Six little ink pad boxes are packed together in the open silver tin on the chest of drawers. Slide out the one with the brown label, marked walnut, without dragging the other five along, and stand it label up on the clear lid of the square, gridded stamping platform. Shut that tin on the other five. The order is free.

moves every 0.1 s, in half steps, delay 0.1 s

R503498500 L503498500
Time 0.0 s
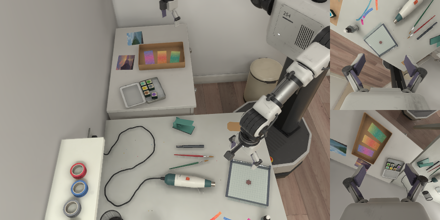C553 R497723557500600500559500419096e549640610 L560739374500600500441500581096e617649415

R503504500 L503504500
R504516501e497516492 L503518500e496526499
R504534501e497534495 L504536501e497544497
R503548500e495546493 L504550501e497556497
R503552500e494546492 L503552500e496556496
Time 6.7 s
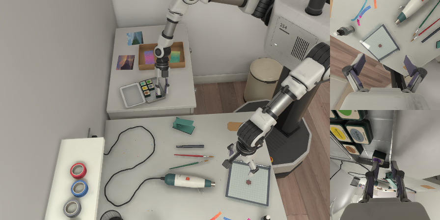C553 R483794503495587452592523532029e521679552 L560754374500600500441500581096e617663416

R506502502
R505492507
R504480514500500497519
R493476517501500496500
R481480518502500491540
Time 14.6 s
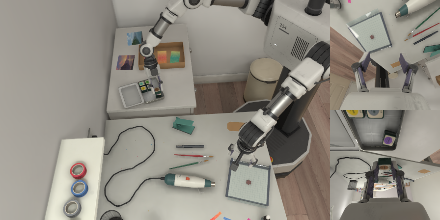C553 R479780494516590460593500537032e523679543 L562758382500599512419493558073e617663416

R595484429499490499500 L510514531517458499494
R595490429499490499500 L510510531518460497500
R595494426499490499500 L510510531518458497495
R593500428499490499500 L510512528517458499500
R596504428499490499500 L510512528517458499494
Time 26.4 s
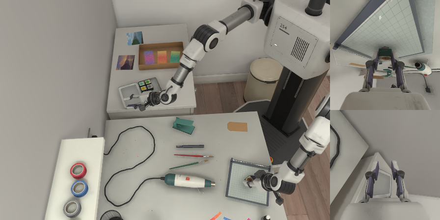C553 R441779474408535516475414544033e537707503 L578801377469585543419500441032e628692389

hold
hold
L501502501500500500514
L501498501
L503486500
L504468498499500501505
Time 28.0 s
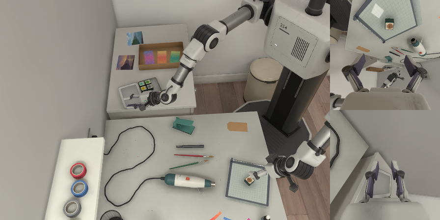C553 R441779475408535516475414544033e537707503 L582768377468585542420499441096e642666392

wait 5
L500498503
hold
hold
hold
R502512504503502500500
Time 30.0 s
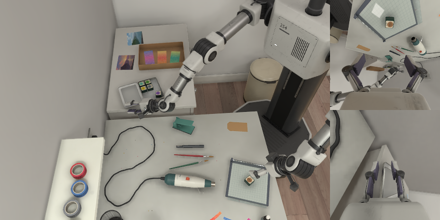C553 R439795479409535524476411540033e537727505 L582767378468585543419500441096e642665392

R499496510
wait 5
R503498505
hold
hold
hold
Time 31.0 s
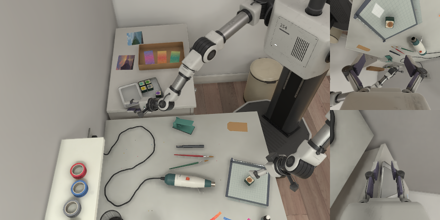C553 R439795480409535524476411540033e536726506 L582767378468585543419500441096e642665392

R506482505492506512500
R509468508484514524500
R513456509475520534500
R518452513468522539500
R524450516464522540500
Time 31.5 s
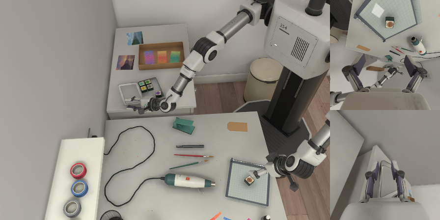C553 R440789481407523529496415552033e537725505 L582767378468585543419500441096e642665392

R526450515461522541500
R529450518461524538500
R532450521460526534500
R538452523456528528500
R544458523453528523500
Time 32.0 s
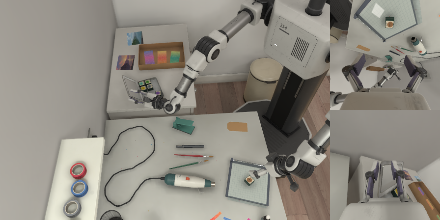C553 R447776485410505544533442574033e539721501 L582767378468585543419500441096e642665392

R540468522459522517500
R532478518468516512500
R519488512482510505500
hold
hold
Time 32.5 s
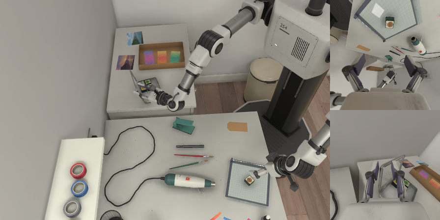C553 R454770488416509554549468581033e542711498 L582767378468585543419500441096e642665392

hold
hold
hold
R500500503
hold
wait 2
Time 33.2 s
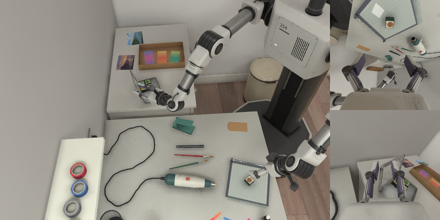C553 R454771488417509554549467581033e541711498 L582767378468585543419500441096e642665392

R512494508489508504500
R525490511478514507500
R533492514469518510500
R536500516465520512500
R536506516460522515500
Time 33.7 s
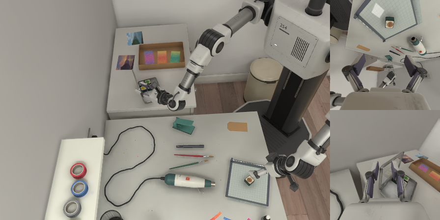C553 R458770489420513559556480580033e543708497 L582767378468585543419500441096e642665392

R536512513459524517500
R536514513456526520500
R533518514453528523500
R532520512453528526500
R529524510453530526500
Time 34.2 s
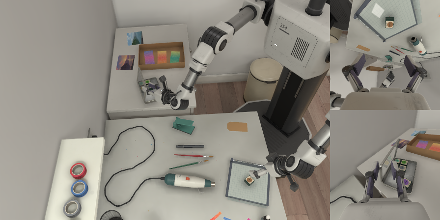C553 R467773492431525568572518567033e545704496 L582767378468585543419500441096e642665392

R525530508455530527500
R519538506455530527500
R516540503456530528500
R513536503456530528500
R514526505457530531500
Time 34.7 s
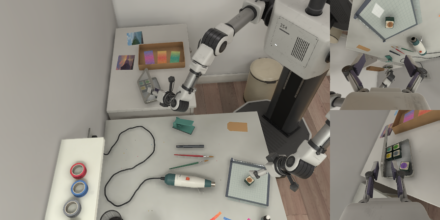C553 R472781493441537572576557533033e545706495 L582767378468585543419500441096e642665392

R516516506457530531500
R519508506457530531500
R521506503457530531500
R521500497458530529500
R522494493459532528500
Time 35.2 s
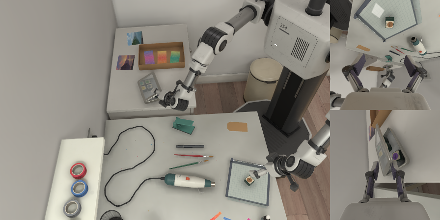C553 R476786494448549570559580488033e545704496 L582767378468585543419500441096e642665392

R522476490466526521500
R518466495471520509492
R508472515464520495500
R498490538455522484485
R492504552450522478500
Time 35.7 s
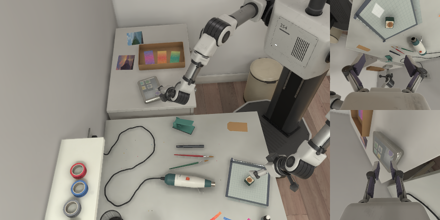C553 R481781492456563564542577452025e546691497 L582767377468585543419500441096e642665392

R492508552447522475493
R493508550446522476500
R493508550446522476496
R493508550446522476500
R493508550449522476495
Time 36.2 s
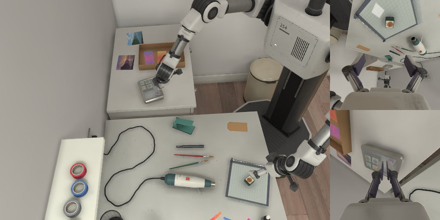C553 R479783504481592534541539417005e535676518 L582767378468585543419500441096e642665392

R493506544455520479500
R495504536462516482500
R497502521477510490500
hold
hold
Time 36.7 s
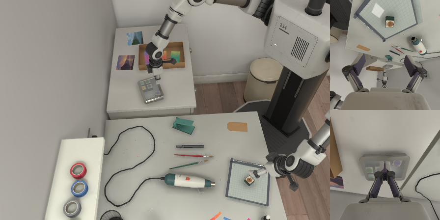C553 R477785514500600500530500405000e526674541 L582766378468585543419500441096e642665392

hold
hold
hold
R504498501
hold
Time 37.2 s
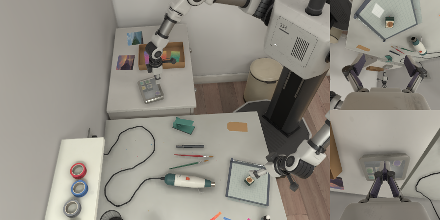C553 R477785514500600500530500405000e526674541 L582767378468585543419500441096e642665392

hold
hold
R499514501500498500500
R497530503
R499538501500498500500
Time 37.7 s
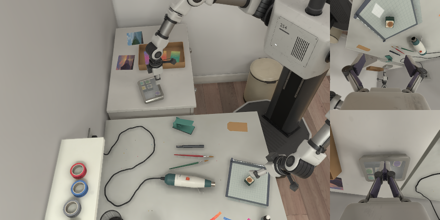C553 R477787514500600500530500405000e525675541 L582767378468585543419500441096e642665392

R499532501
R501526501
R503520503
R503520503
hold
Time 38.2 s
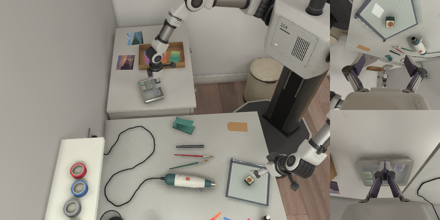C553 R476793514500600500531500405000e524680539 L582766378468585543419499441096e642665392

hold
hold
R503496503
R503478503500500500512
R504448504
R509424508500500500540
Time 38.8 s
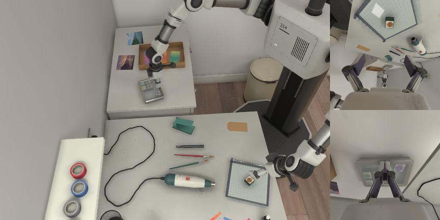C553 R476792514500600500531500405000e524679539 L581767378468585543419500441096e642665392

R513420509500500500536 L506496502500500500500
R515430510500500500540
R513438509500500500531
R513440509500500500537
R512446508
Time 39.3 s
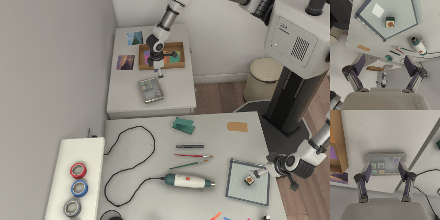C553 R479775516499600500531500405077e529666546 L582767378469585543419500441096e642665392

R512456508
R507474507
hold
hold
hold
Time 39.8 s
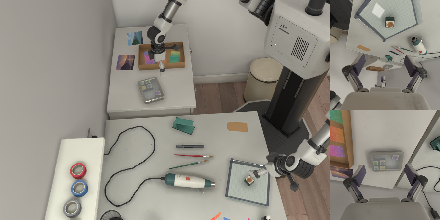C553 R481766517499600500531500405096e532659549 L582767378469585543419500441096e642665392

hold
hold
hold
hold
hold
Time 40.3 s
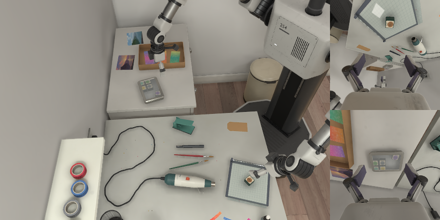C553 R481766517499600500531500405096e532659549 L582767378469585543419500441096e642665392

hold
hold
hold
hold
hold
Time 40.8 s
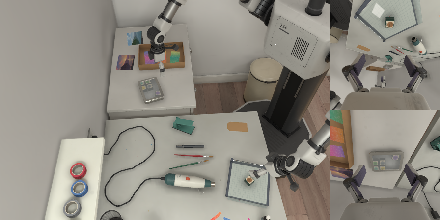C553 R480766517499600500531500405096e532660549 L582767378469585543419500441096e642665392

done
